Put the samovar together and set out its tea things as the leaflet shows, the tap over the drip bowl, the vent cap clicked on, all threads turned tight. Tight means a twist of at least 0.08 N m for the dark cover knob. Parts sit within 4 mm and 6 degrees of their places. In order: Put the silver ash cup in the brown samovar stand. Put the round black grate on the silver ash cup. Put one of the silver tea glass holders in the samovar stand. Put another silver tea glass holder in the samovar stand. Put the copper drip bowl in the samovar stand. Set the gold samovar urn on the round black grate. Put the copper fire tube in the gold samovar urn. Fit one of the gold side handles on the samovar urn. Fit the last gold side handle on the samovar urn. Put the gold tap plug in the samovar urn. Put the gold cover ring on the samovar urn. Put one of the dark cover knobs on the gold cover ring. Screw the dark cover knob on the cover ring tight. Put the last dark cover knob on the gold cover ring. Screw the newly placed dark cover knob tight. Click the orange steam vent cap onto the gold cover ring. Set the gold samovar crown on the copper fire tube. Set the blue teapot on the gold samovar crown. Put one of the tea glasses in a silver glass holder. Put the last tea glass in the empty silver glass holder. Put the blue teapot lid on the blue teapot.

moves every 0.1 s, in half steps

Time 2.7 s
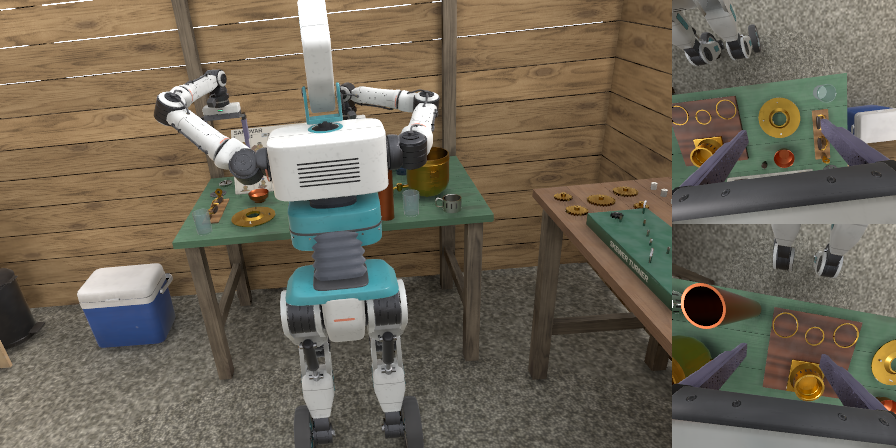C526 R501661713500600500400500497128e568605679 L388638708500600500400500497128e367577636

hold
hold
L496498498
L492496498502498500500
L488494496
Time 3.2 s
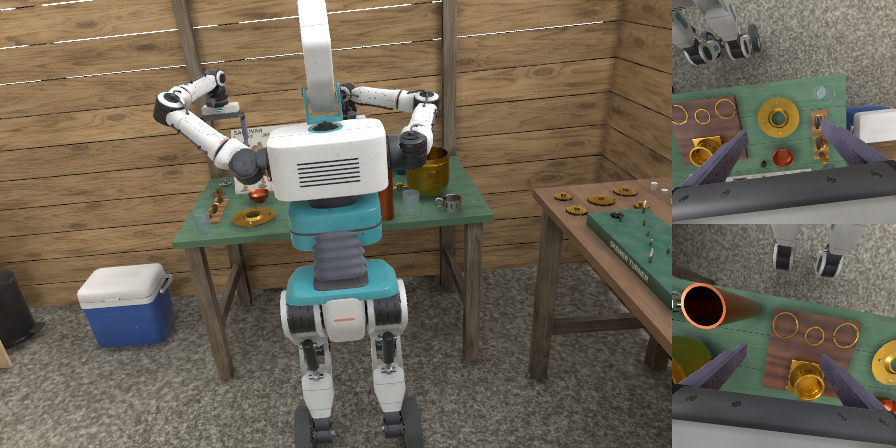C526 R501661713500600500400500497128e568605679 L387637708500600500400500497128e367577635

L482494492502496498500
L476492490504494498500e490498478
L472490488504494498500e488498472
L470488486506494496500e486500470
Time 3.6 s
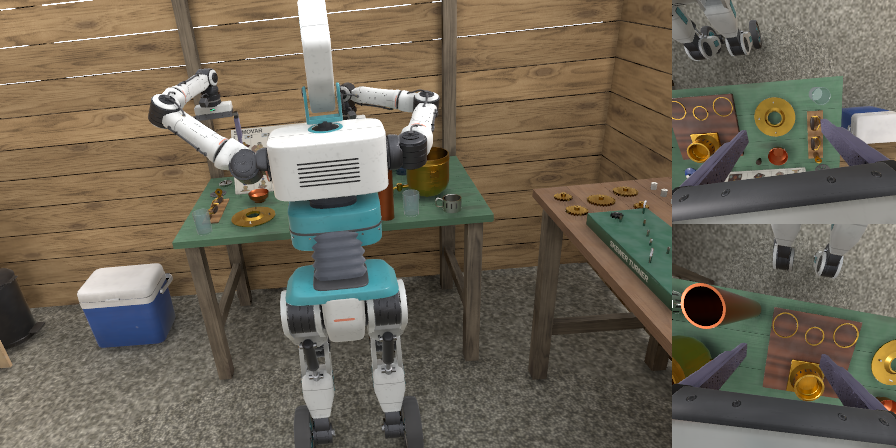C526 R501661713500600500400500497128e568605679 L382635706501600503400501493128e364577631

L468490484506494494500e482504466
L466490482506492494500e482508464
L464490478506492494500e480510462
L464494476506492494500e480514458
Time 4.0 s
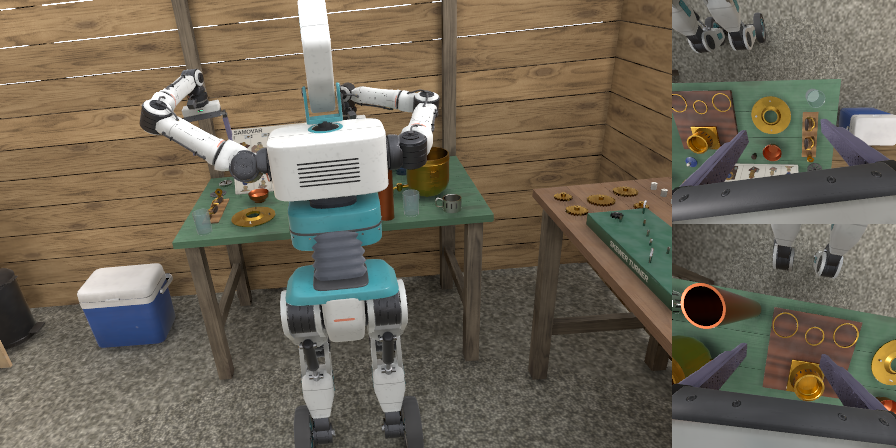C526 R501661713500600500400500497128e568605679 L374633701506599509401508487128e360579623

L464496476508492492500e478518458
L466500476508492490500e478522456
L470502476508494488500e478526458
L476508476508496486500e478534460
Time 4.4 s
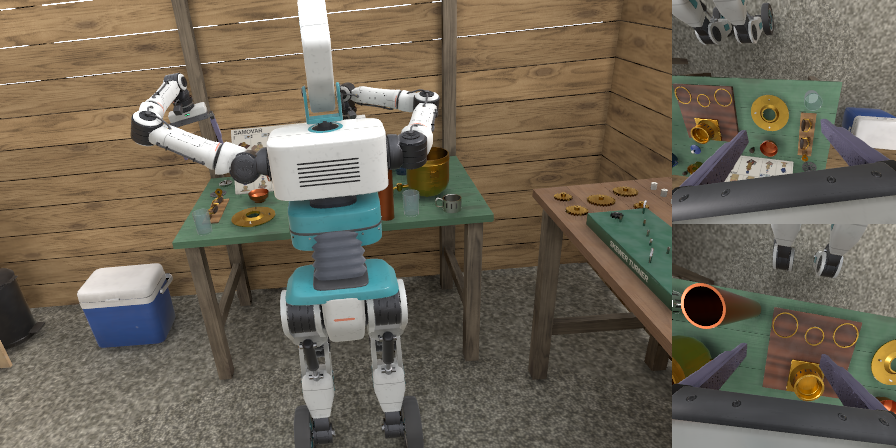C526 R501661713500600500400500497128e568605679 L368633696513598515403515483128e355584613

L482512478508496484500e480538462
L488516482508498482500e480546464
L498518486510500482500e482548468
L508522490510502482500e482556476
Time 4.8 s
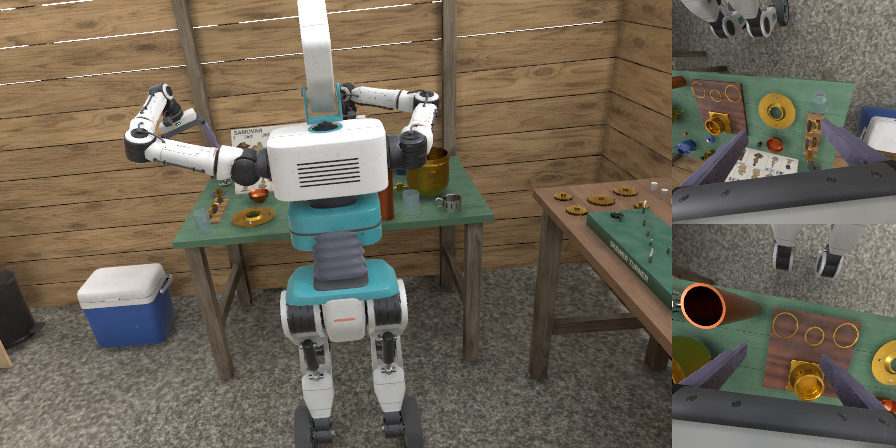C526 R501661713500600500400500497128e568605679 L365637692527593524406531484128e351594605

L518522496510506480500e484560486
L528522502510508480500e488558490
L540522508510512480500e490562502
L548518511510514480500e492562508
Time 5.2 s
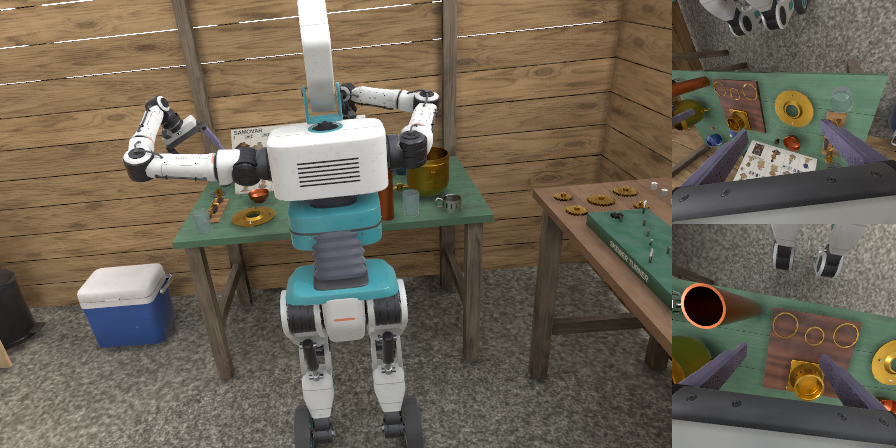C526 R501661713500600500400500497128e568605679 L371641693541587528411545492128e348608603

L550518509508516482500e496550514
L550516505506518486500e498544516
Re500498498 L552512505504520488500e500538524
L554508507504524490500e500534532
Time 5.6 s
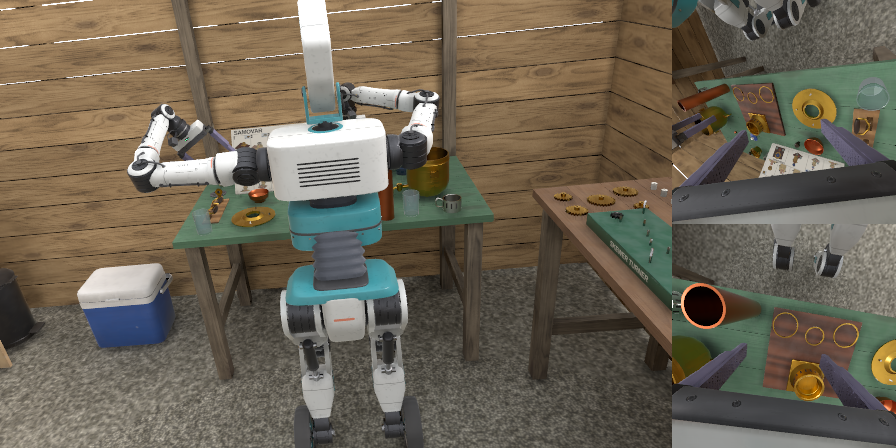C526 R501661713500600500400500497128e568605679 L383644694555579525417555508128e347618607

L564502509506526490500e502526540
L568500509506528492500e506524544
L568496507506528496500e506514544
L568492507506528498500e508506544
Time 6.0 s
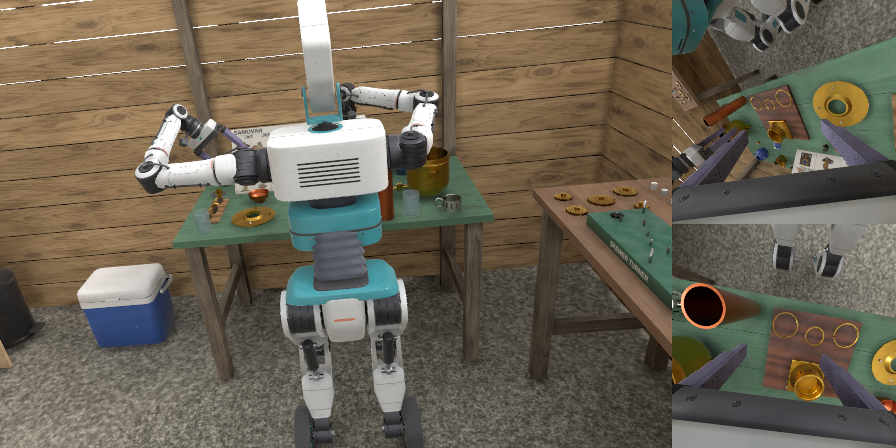C526 R501662713500600500400500497128e568605679 L398644697563576516423558527128e348623616

L568488505508530500500e511500548
L568486503508530502500e513494550
L564484501506530504500e515486552
L560482499506530508500e517480552
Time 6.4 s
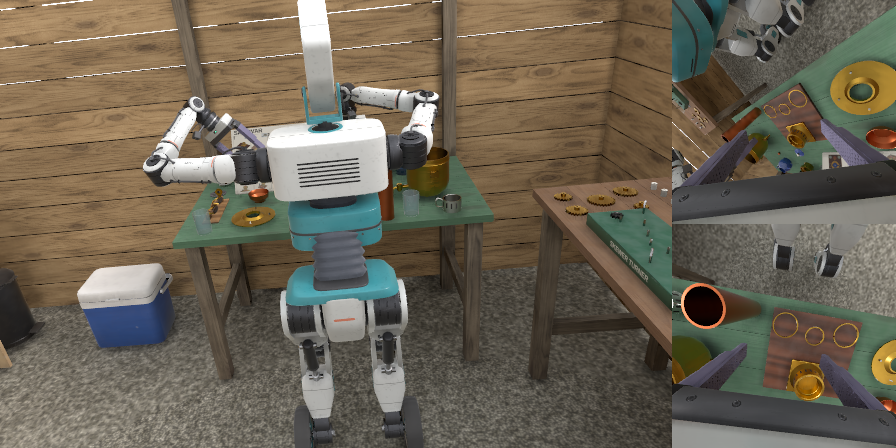C526 R501661713500600500400500497128e567605679 L413641697564577504431554547128e351622627

L556482497508528510500e517474548
Re500500500 L552482493508528512500e516466540
L546482492508528514500e518458536
L538482492508526516500e518454532
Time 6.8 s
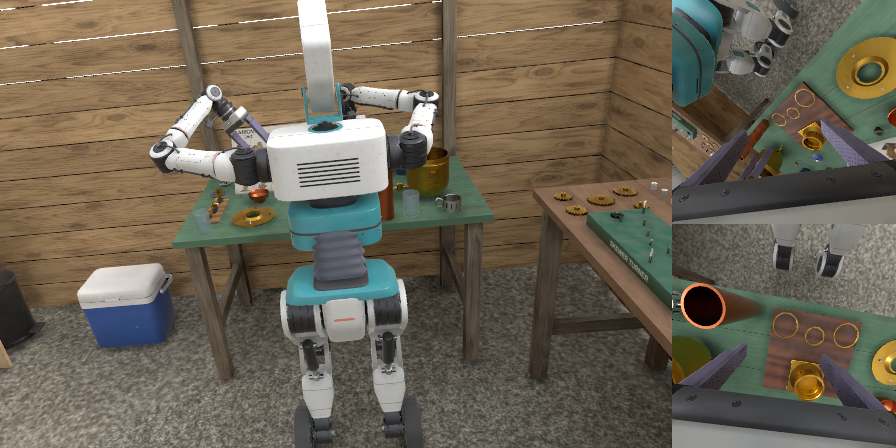C526 R501661713500600500400500497128e567605679 L423637696555583496438544564128e355614637

L532482492506522516500e520452530
L526482490506520518500e520454526
L520484492506520520500e520450520
L514484492506518520500e520446514
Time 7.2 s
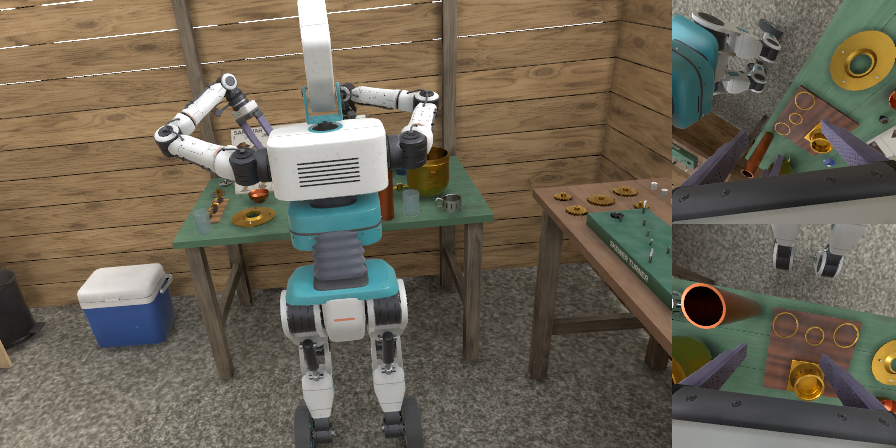C526 R501661713500600500400500497128e568604679 L429633694542591493443532576128e359604643

L508484492506514520500e520446508
L504484492506512520500e520448504
L500484494506510520500e520450502
L496484494506510520500e518452498
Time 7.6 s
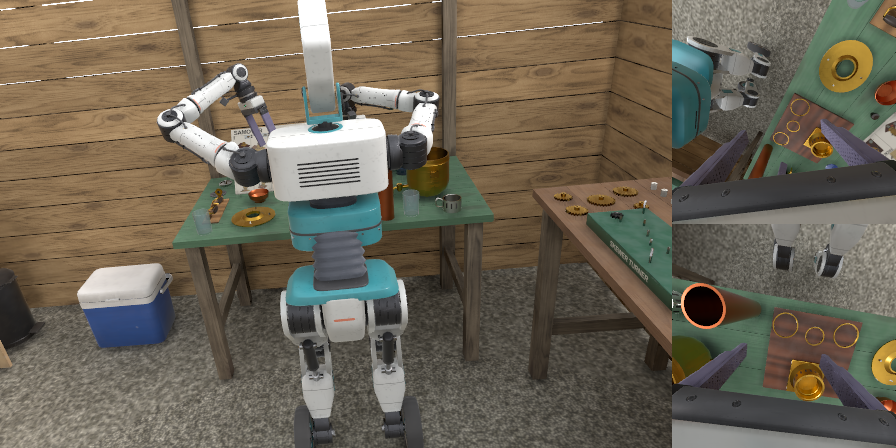C526 R501661713500600500400500497128e568605679 L429630693529596494446522581128e364592644

L492484494506508520500e518454494
L490484494504506518500e516456490
L488486494504504516500e516460490
L486486496504502516500e514464490
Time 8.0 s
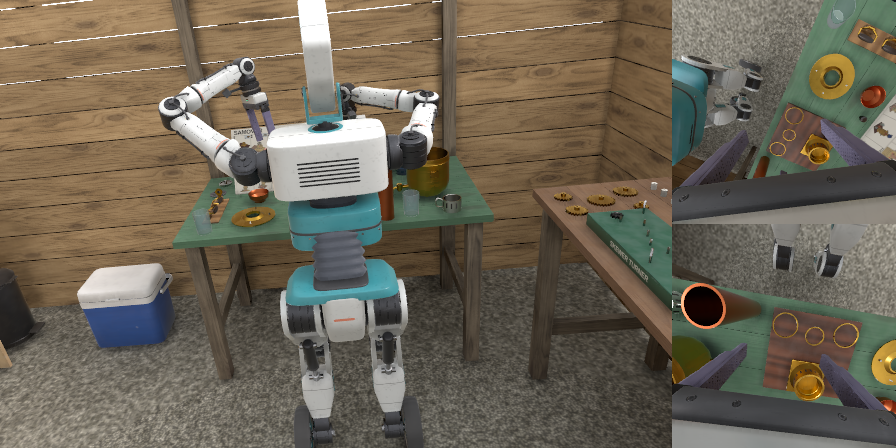C526 R501661713500600500400500497128e568605679 L427627692515599496447511584128e368582642

L486486496504502514500e514468490
L488486496504502512500e512470488
L490488496504502512500e512474490
L490490498502500510500e510480492
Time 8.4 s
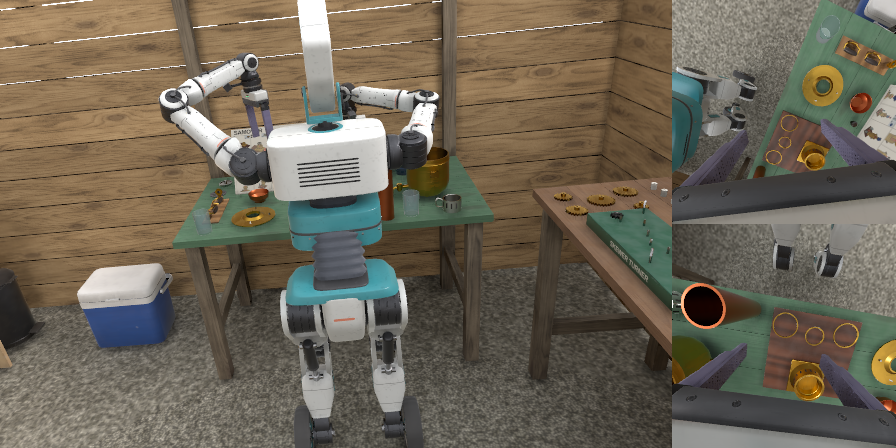C526 R501661713500600500400500497128e568604679 L424624691504600499448503585128e370576640

L490492498502500508500e508484492
L492494498502500506500e506486492
L496496498e504490496
L498496500500500502500
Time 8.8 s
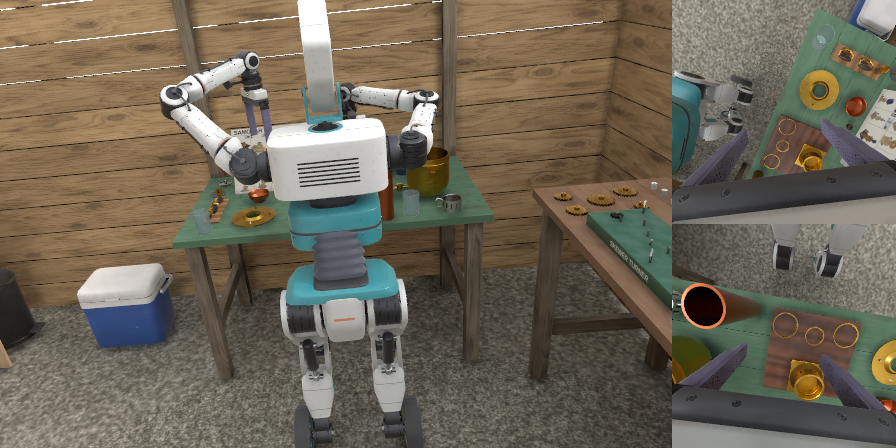C526 R501661713500600500400500497128e568604679 L423623690500600500448500585128e371573638

hold
hold
hold
R514488498
R532476494
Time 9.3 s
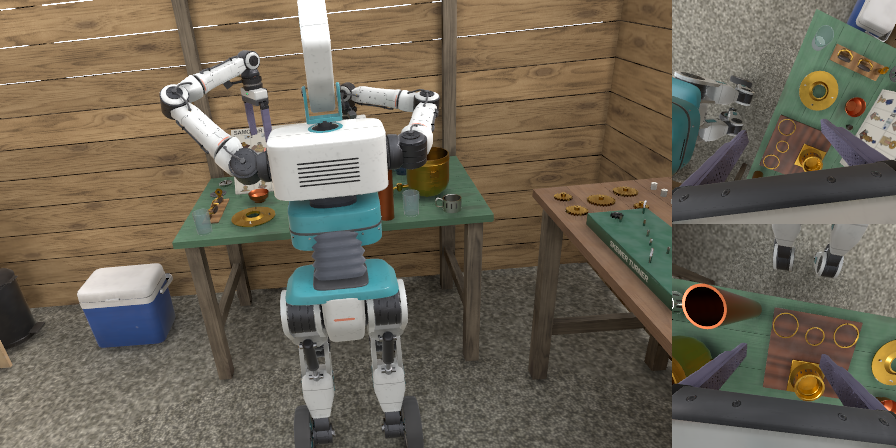C526 R502661713500600500400500497128e568604679 L423622690500600500448500585128e372573638

R558456489
R576442485
R584436483e562466461
R582438483e556458457
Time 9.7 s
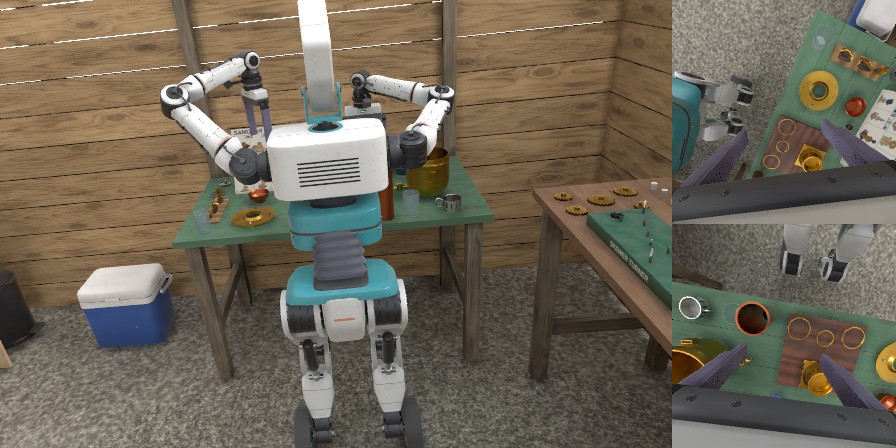C526 R517649710500600500400500497128e581599673 L423622690500600500448500585128e372573638

R564450487e542464464
R542468492e526468472 L500500500
R520486496e510480486
R506494500
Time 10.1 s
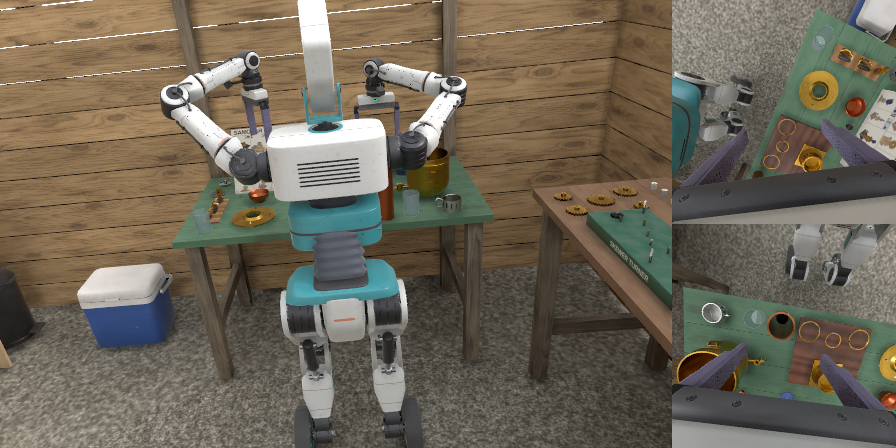C526 R527642708500600500400500497128e587593667 L423622690500600500448500585128e372573638

hold
hold
B501500501
B505500509
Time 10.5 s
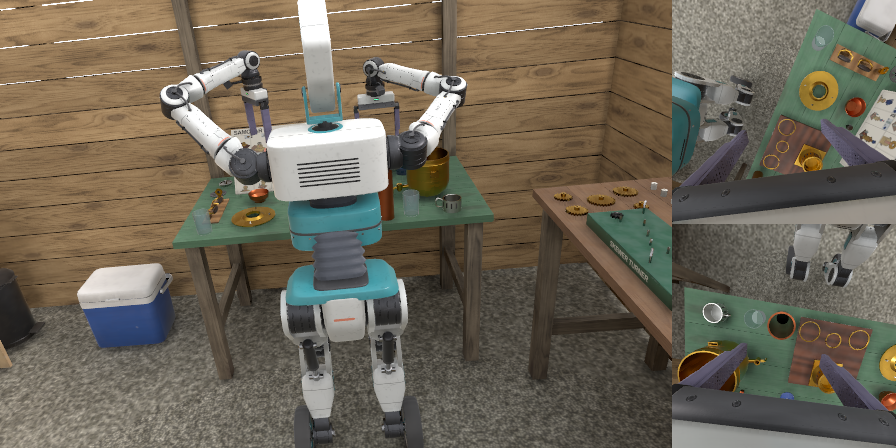C526 R527641708500600500400500497128e587593667 L423622690500600500448500585128e372573638

B513500524
R498502502 L498502502 B522501541
R496502504 L496502502 B530502555
B535502564
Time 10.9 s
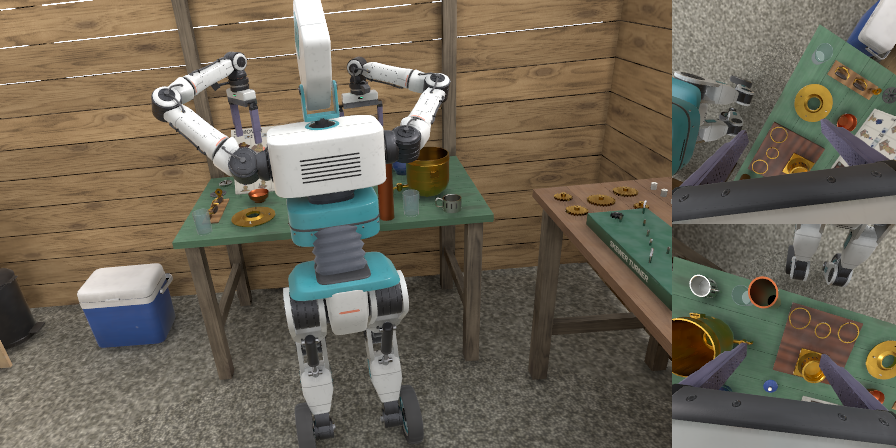C526 R510641723500600500401500484128e577593686 L409622691500600500437500577128e366573634

B536502567
B535502565
L500500498 B531502557
B525501545
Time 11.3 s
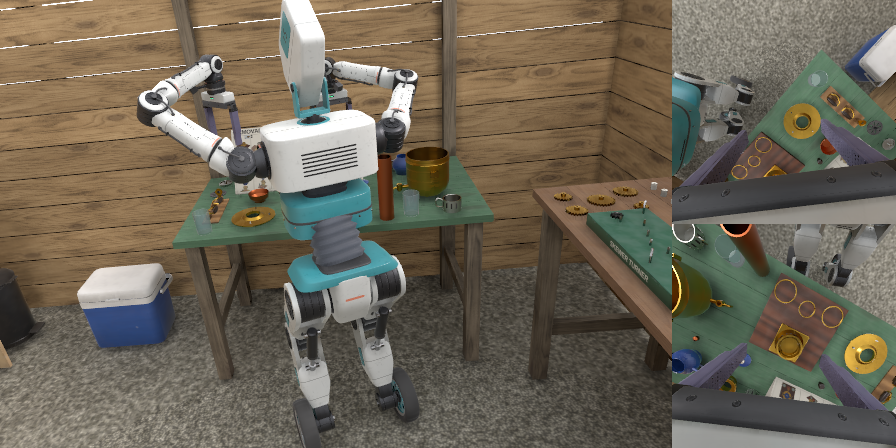C526 R483642740500600500406500466128e555593718 L389623690500600500423500564128e358573625

B516500530
B507500513
R504500498 L504498500 B504500495
B509500477
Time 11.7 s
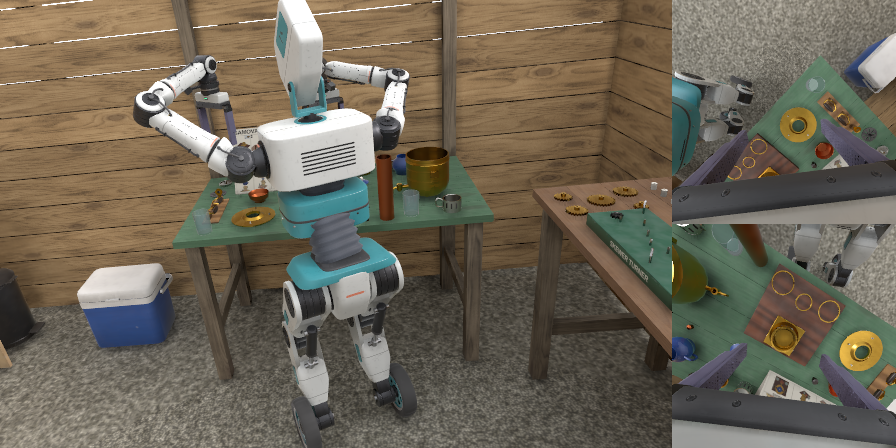C526 R479641743500600500407500463128e548593726 L387622691500600500422500562128e357573623

R502502502 L502500504 B517500460
R502502504 B524499447
L502502504 B529498438
L502500502 B531498434
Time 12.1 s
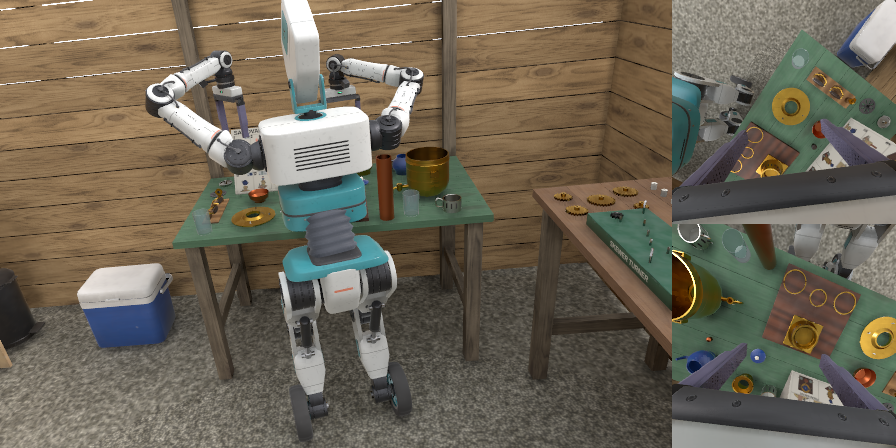C526 R497641752500600500402500479128e561593723 L397623716500600500433500575128e356573651

B530498435
R500500500 B527499440
B522499450
B516499464
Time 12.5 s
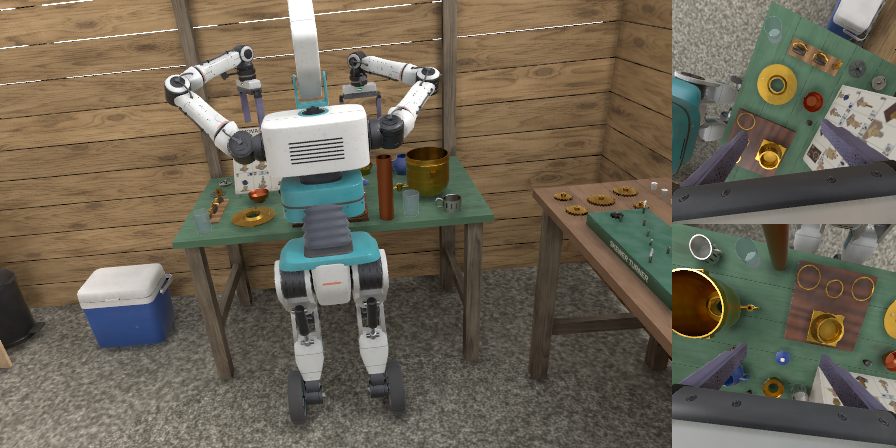C526 R516642758500600500400500496128e575593718 L411623740500600500447500585128e360573685

B509499481
B506500494
R496498498 L496500496 B514500501
B524500501
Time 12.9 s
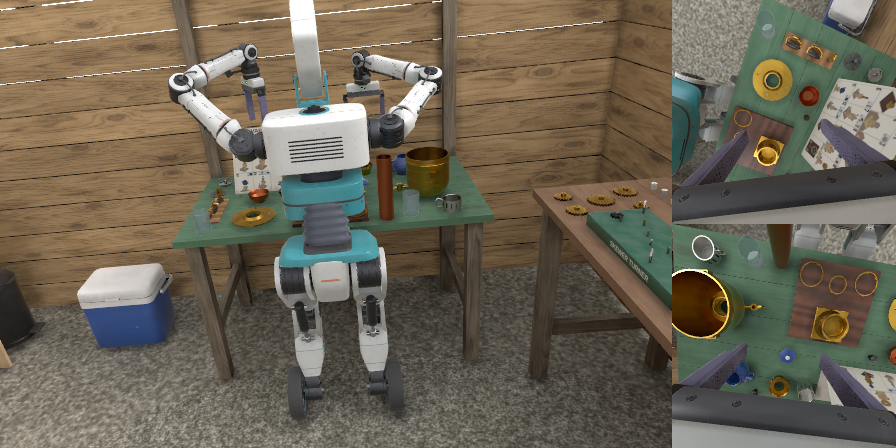C526 R518641762500600500400500498128e577593719 L413622745500600500449500586128e362573693

B527500500
R502504504 B517500500
hold
hold
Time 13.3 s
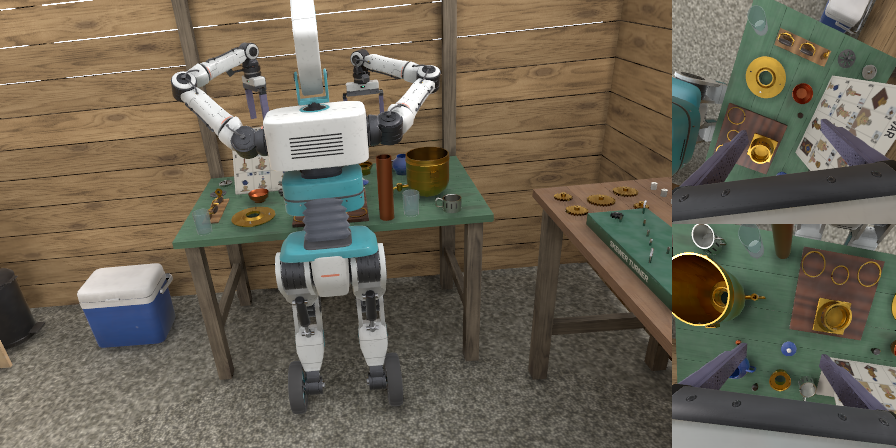C526 R518642769500600500400500498128e577593727 L413623752500600500449500586128e361573701

hold
hold
L500500502
hold
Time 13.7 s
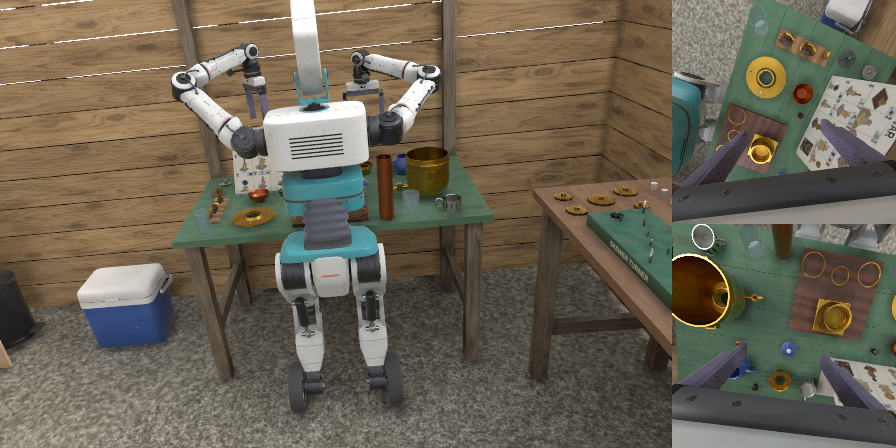C526 R518642768500600500400500498128e577593726 L413623752500600500449500586128e361573700

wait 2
R500502500 L500502500
R500510500e500510500 L500510500e500510500
R500522500e500524500 L500522500e500524500
R500536500e500536500 L500536500e500536500
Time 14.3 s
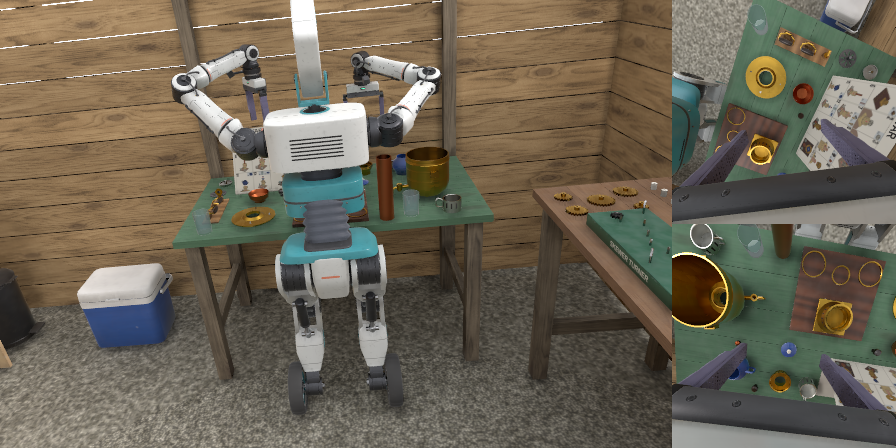C526 R518644768500600500400500498128e577595727 L413625752500600500449500586128e361575700

R500546500e502542500 L500546500e498542500
R500550500e502544500 L500550500e498544500
R500548500e500544500 L500548500e498544500
R500542500e500544500 L500542500e500544500
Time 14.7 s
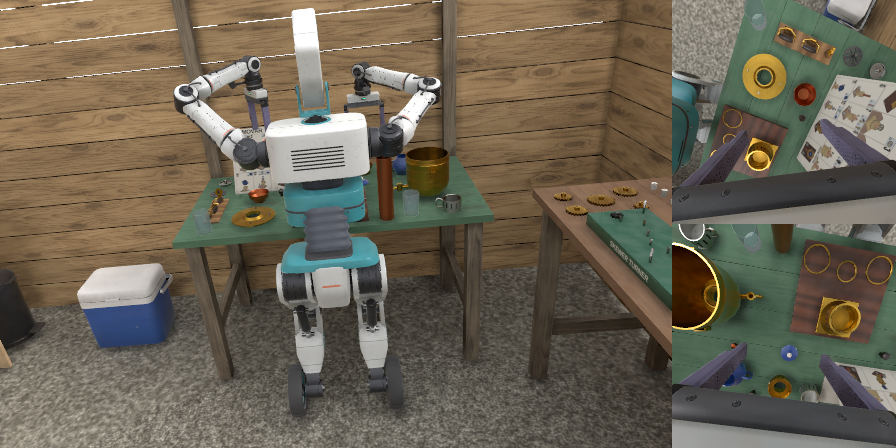C526 R518655768500600500400500498128e578605727 L413636752500600500449500586128e361585700

R500542500e500544500 L500542500e500544500
R500544500e500544500 L500544500e500544500
R500546500e500544500 L500544500e500544500
R500542500e500544500 L500542500e500544500
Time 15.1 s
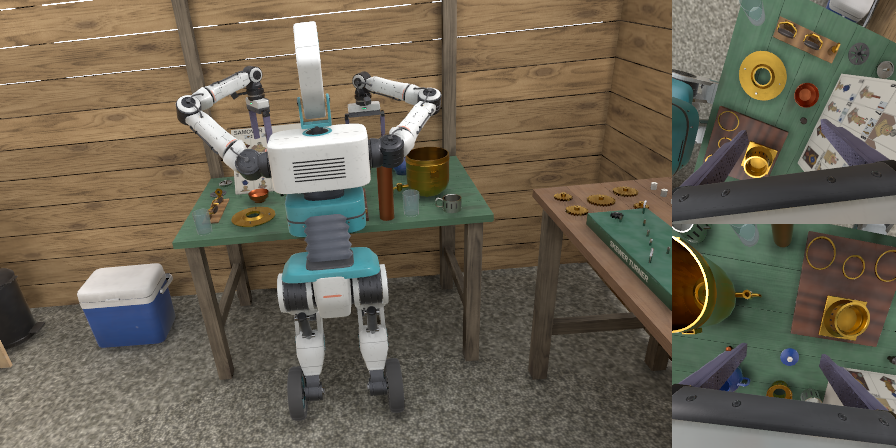C526 R518663768500600500400500498128e578615727 L413644752500600500449500586128e361595700

R500540500e500542500 L500542500e500542500
R500540500e500540500 L500540500e500540500
R500536500e500538500 L500536500e502538500
R500526500e498534500 L500526500e504534500
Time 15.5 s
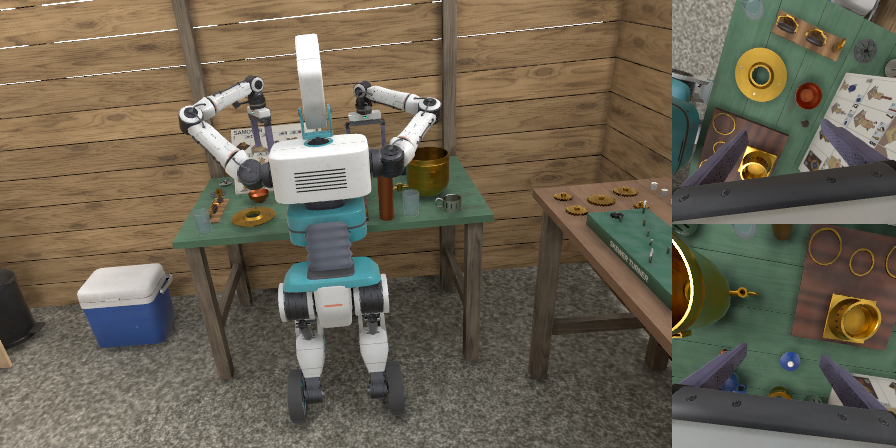C526 R518673768500600500400500498128e577623727 L413654752500600500449500586128e361604700

R500512500 L500512500e504518500
hold
hold
hold
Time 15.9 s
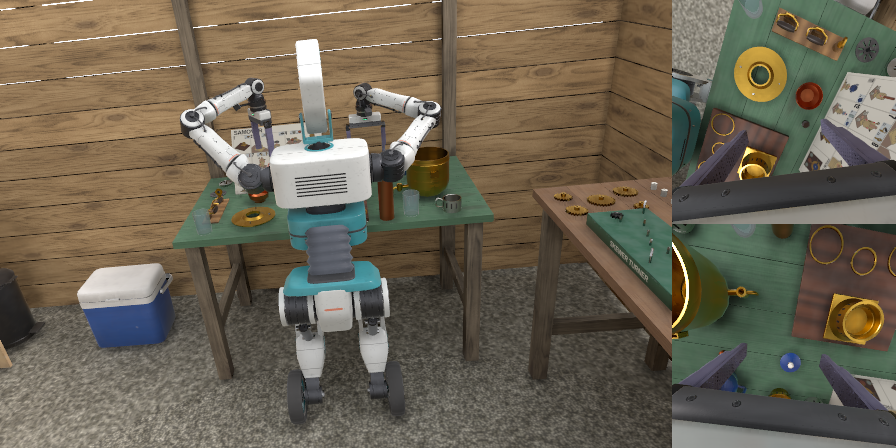C526 R518674768500600500400500498128e577626727 L413655752500600500449500586128e361606700

R500502500
hold
R508504504 L492504506500494500500
R520508510 L482510512502486500472
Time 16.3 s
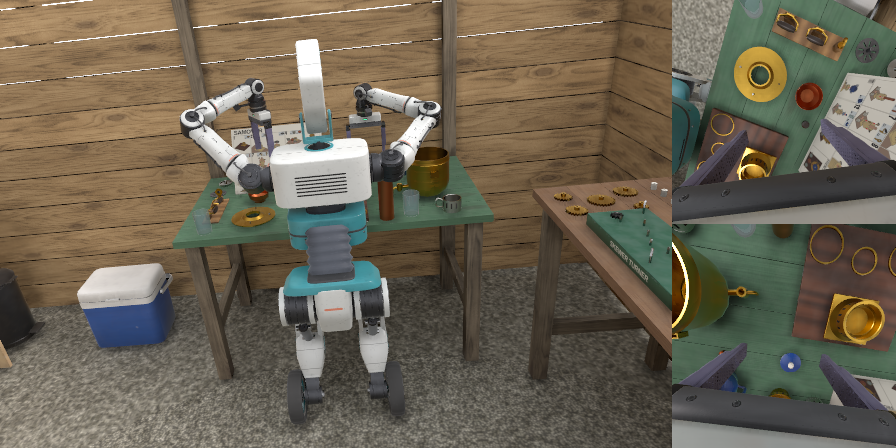C526 R518675769500600500400500498128e578626726 L412656752500600500447500585128e361606700

R542518520 L464518526506468498500
R564526527 L444526539510448496460
R584534537 L432532547512428492460
R598542545 L427536551512414488460e468526472
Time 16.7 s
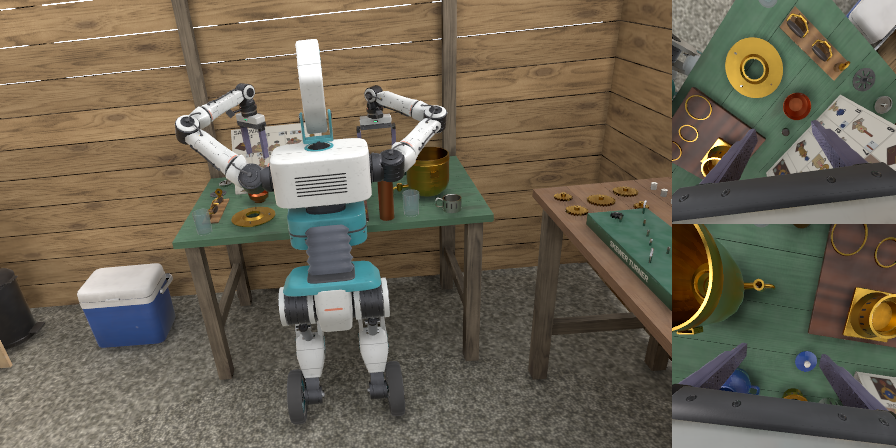C526 R529679773500600500400500498128e583631724 L403660758501600505425498566096e356611697

R605546549 L427536553514406486460e470524472
R605548547 L431532551514404484460e470530476
R594542543 L436530547512404480460e472538482
R580538537 L440530545512404478470e472546486
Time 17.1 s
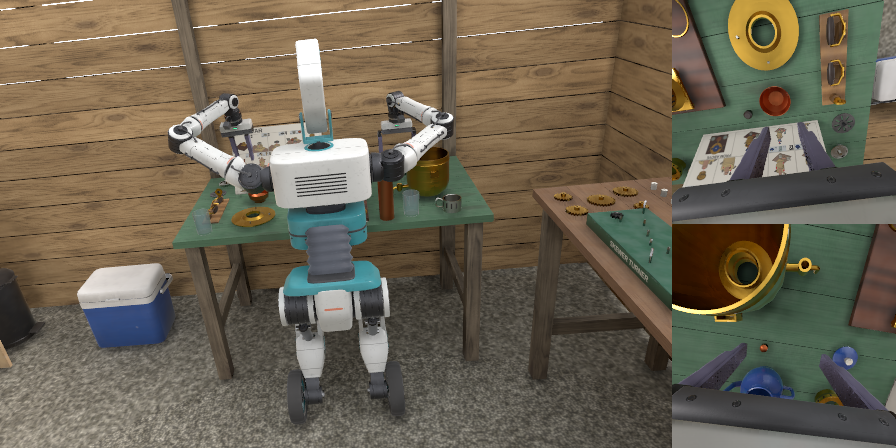C526 R553690785499600499400499498128e589636720 L386668770506598519401507492048e349618692

R558526525 L442530545510406474500
R536516516 L444530545510406470500
R516508510 L446530547510406468500
R506504504 L448528547510408466500
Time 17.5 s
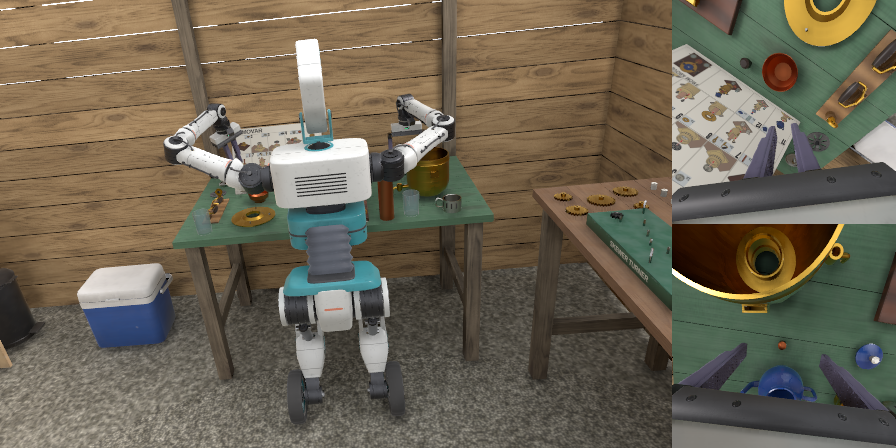C526 R562694789499600500400499498128e589638720 L374675780509595531434529431026e345626689

L448530547508410462500
L450530547506410460500
L451532549506412456500
L451532553506414454500
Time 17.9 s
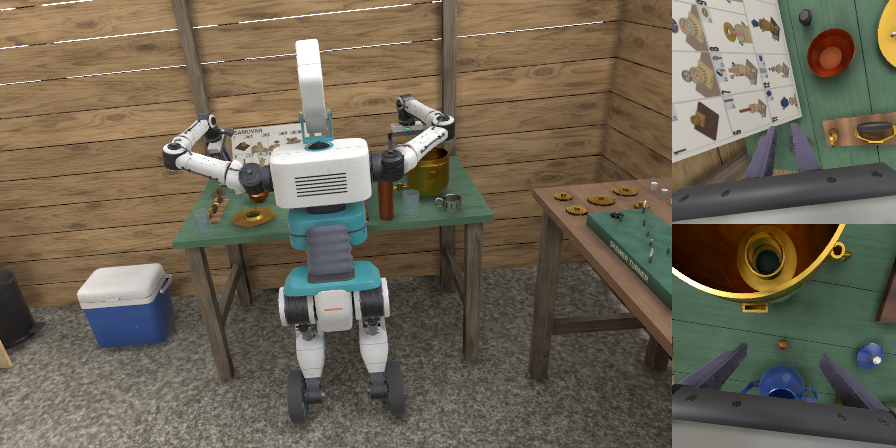C526 R562694789500600500400500498128e589638720 L363682790512590543502543410026e343632688

L451534555505414452500
L453536559503416448500
L451540565503418446500
L451544571503420444500e512510536
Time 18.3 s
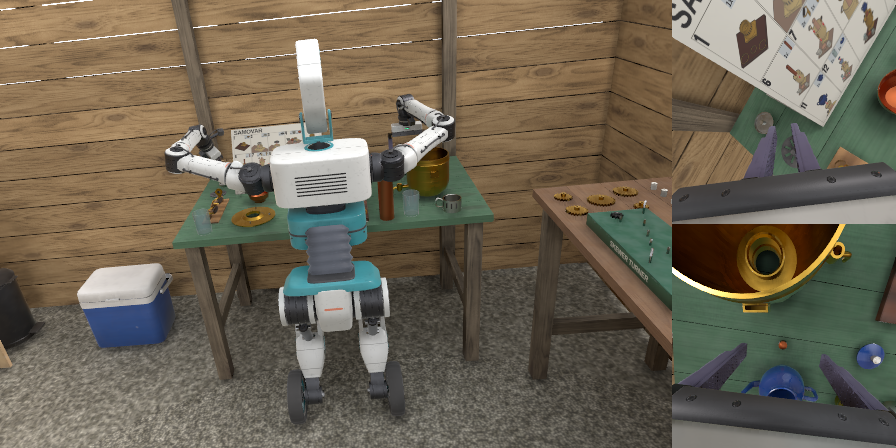C526 R562694789500600500400500498128e589638720 L351690803515583553569530434026e343636692

L455546570503430448500
L461542566502444456500
L473534550502462470500
L484520534502478484500
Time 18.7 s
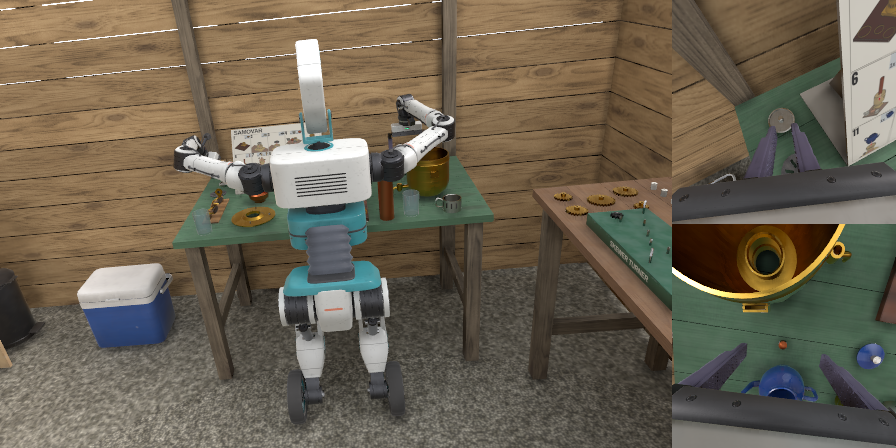C526 R562694789500600500400500498128e589638720 L343699816517577561596503471026e347639702

L494508518502490492500
hold
hold
hold
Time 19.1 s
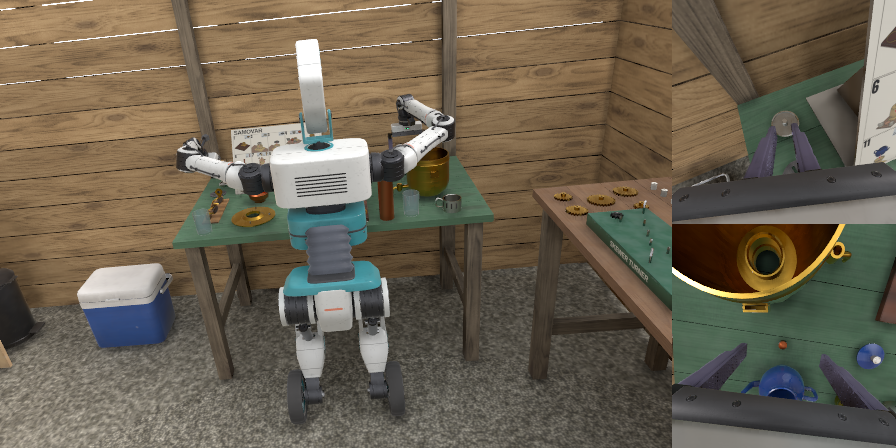C526 R562694789500600500400500498128e589638720 L342700819517576562597500475026e348640704

L502504504
L504510508
L508520518
L508530528500500502500
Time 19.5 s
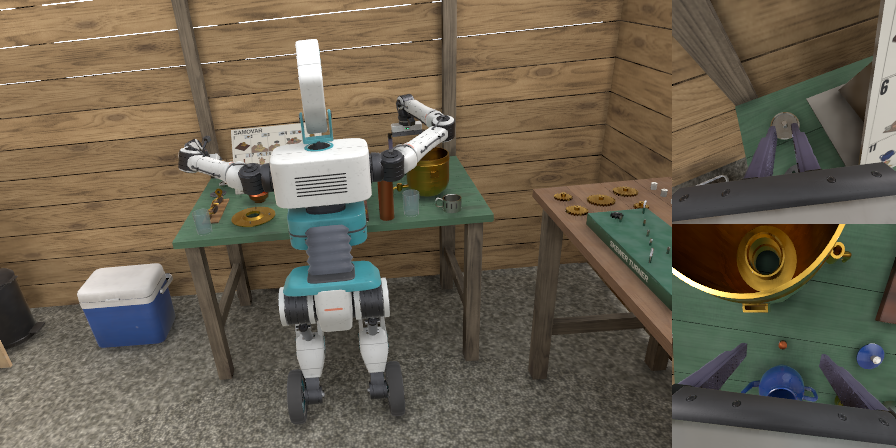C526 R562694789500600500400500498128e589638720 L342702821516576562597500475026e349641706

L510540534
L510542534
L508534528
L506522520500500500500
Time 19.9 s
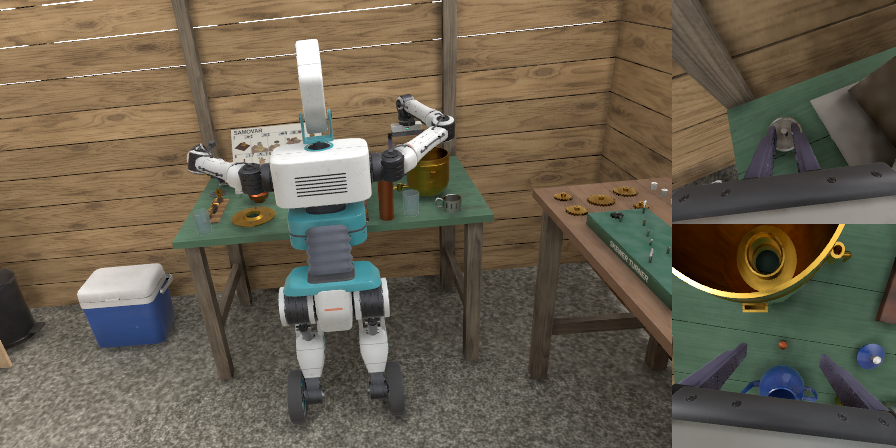C526 R562694789500600500400500498128e589638720 L345711828516577562597500475026e355647715

L502510510
L500504502
hold
L498500500500500500482
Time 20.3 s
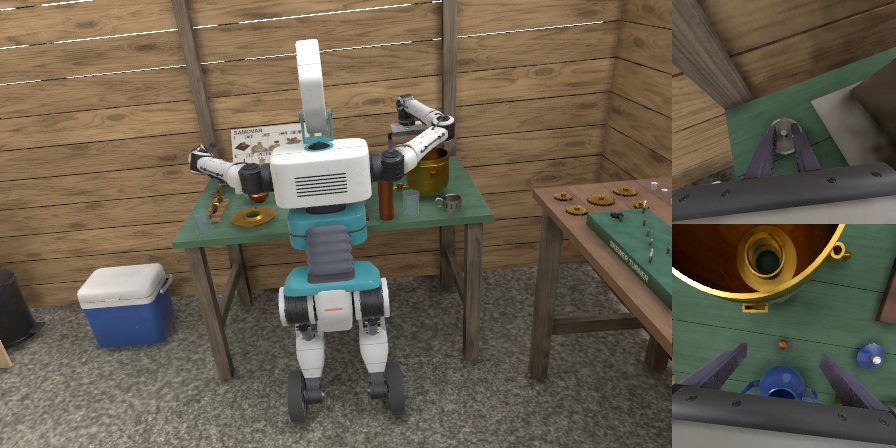C526 R562694789500600500400500498128e589638720 L345712829516577562597500475026e357648716

hold
hold
hold
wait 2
L500500498500500500496
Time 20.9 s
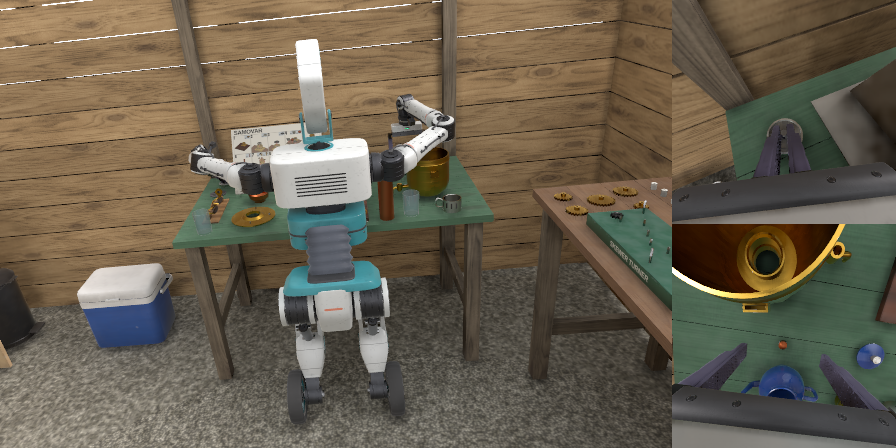C526 R562694789500600500400500498128e589638720 L345712829516577562597500474011e357648716

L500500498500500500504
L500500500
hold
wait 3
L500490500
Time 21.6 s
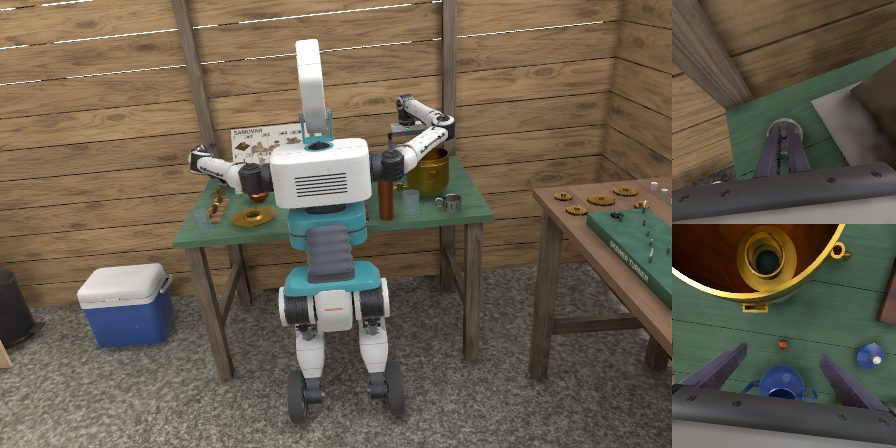C526 R562694789500600500400500498128e589638720 L345712829516577562597500474011e357648716

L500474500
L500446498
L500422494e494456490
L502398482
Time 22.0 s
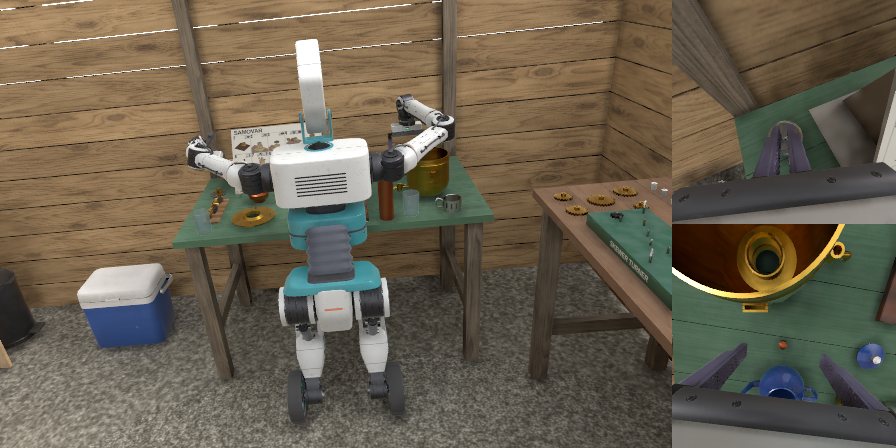C526 R562694789500600500400500498128e589638720 L345699828516577562597501475012e356642715

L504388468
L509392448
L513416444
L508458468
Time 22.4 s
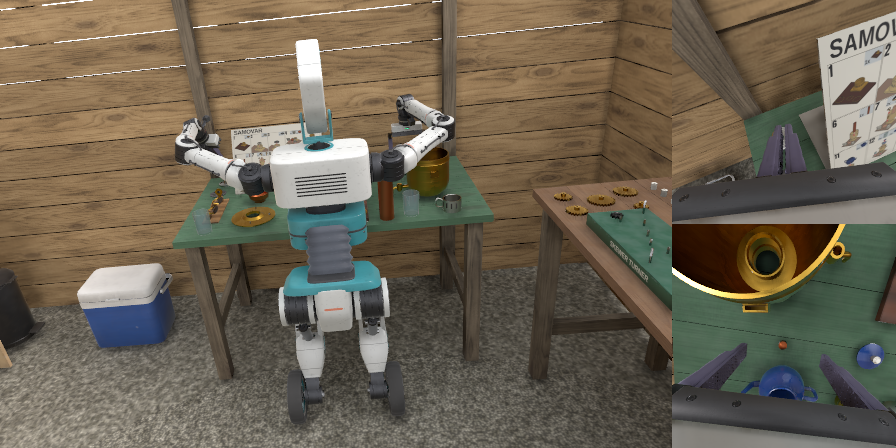C526 R562694789500600500400500498128e589638720 L347678818516576563597501475005e349632703

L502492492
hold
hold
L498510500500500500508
